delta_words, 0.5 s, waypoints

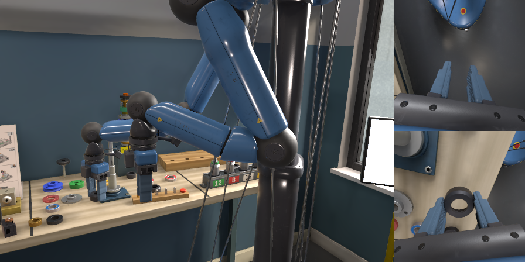R -343 483 1012, 0 100 0, 78 0 -62, 49. L -128 345 735, 0 100 -1, 33 0 -94, 30. Base. Camera 548, 0 24 97, 100 -2 0

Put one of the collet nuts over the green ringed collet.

R right 56 up 78 near 1 ccw 32 close 10 L right 0 B500500500
